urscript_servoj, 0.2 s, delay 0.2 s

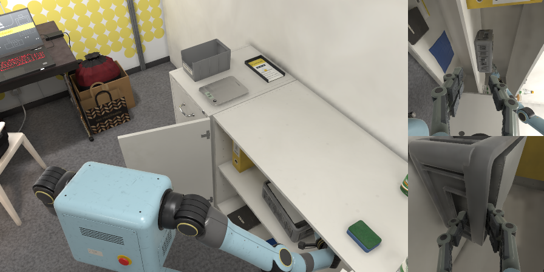R joints 7 51 36 144 -56 -33, 434 -665 577, 86 25 -45, 37 32 87, 30. L joints 7 -1 76 83 -69 -17, 454 22 577, 32 -93 -19, -2 -20 98, 44. Torso joints 274. Camera -480 -465 1987, 67 22 -71, 26 -96 -4
servoj([0.1192, 0.8910, 0.6205, 2.5054, -0.9694, -0.5802]) # right
rq_move(182) # right
servoj([0.1265, -0.0154, 1.3309, 1.4501, -1.2008, -0.2952]) # left
rq_move(148) # left
set_torso([0.274])

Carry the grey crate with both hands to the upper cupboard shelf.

rq_move(154) # right
